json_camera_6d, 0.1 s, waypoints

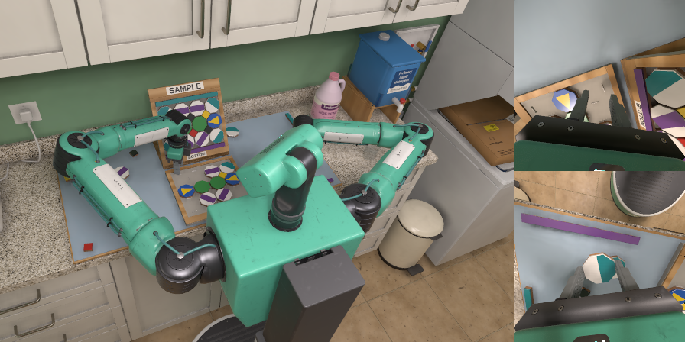R 134 -5 1567, -11 67 73, -69 48 -54, 55. L -284 -16 1515, -11 67 73, 9 -72 68, 37. Base. Camera 1207, 11 -67 -73
{"right": {"position": [0.134, -0.005, 1.567], "rotation": [0.711, 0.567, -0.416, -0.695, 0.479, -0.536], "gripper": 0.055}, "left": {"position": [-0.284, -0.016, 1.515], "rotation": [-0.990, -0.140, -0.019, 0.089, -0.725, 0.683], "gripper": 0.037}, "base": [0.000, 0.000, 0.000]}

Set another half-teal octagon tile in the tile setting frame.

{"right": {"position": [-0.021, 0.033, 1.507], "rotation": [0.822, 0.476, -0.312, -0.559, 0.569, -0.604], "gripper": 0.046}, "left": {"position": [-0.454, -0.017, 1.490], "rotation": [-0.976, 0.067, -0.208, -0.190, -0.735, 0.651], "gripper": 0.037}, "base": [0.000, 0.000, 0.000]}
